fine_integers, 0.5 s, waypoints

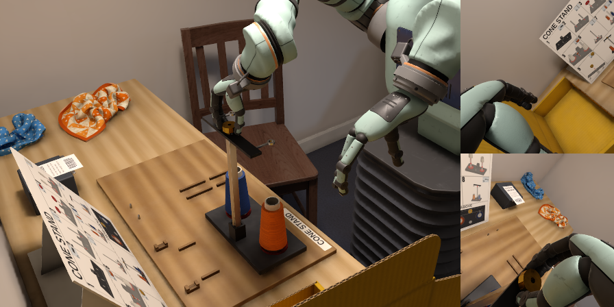R 553 -41 301, 1 0 -100, 22 -98 0, 27, tips 12 19 105, 20 58 106, 6 59 105. L 500 269 360, 0 0 -100, -100 0 0, 81, tips 13 10 103, 18 -89 104, 3 -90 105. Base. Camera 892 671 747, -36 -76 -54, -88 46 -6
55312,-4060,30068,-31188,-3496,-100,2709,1176,1887,10468,2042,5791,10582,566,5921,10495,49961,26935,35950,22217,-22203,-22,8060,1270,1032,10331,1783,-8903,10426,343,-8953,10525,0,0,0

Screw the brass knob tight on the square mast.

55312,-4125,29997,-26207,-17203,29,3329,1231,1592,10468,2041,6290,10582,574,6156,10492,49956,26913,35954,22212,-22192,-13,8060,1270,1032,10331,1783,-8903,10426,343,-8953,10525,5,12,0
